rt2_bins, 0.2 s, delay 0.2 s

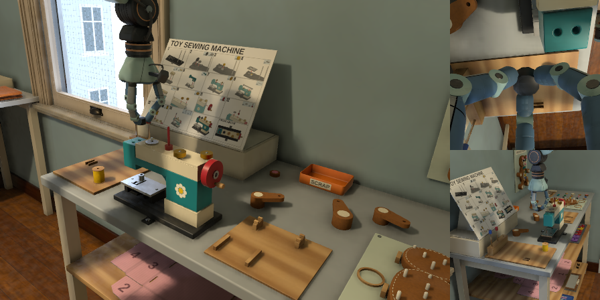R 471 -57 183, 0 1 -100, -81 59 0, 19, tips 0 -16 145, 15 9 145, -16 9 145. Base. Camera -86 -706 435, 76 53 -37, 59 -81 5

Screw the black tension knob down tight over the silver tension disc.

0 115 102 130 129 127 131 248 128 128 128 128 128 128 128 128 128 128 128 128
